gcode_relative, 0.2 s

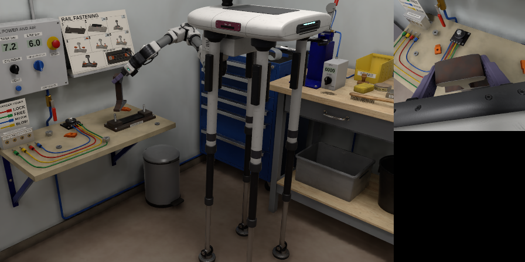R 625 335 275, 59 48 -65, 63 -78 0, 73. Base. Camera -1084 1505 880, 63 -66 -41, -72 -69 0

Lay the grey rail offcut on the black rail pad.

G91 G1 X-6.0 Y-20.2 Z-8.1 A0.4 B0.0 C-8.1 S63.0
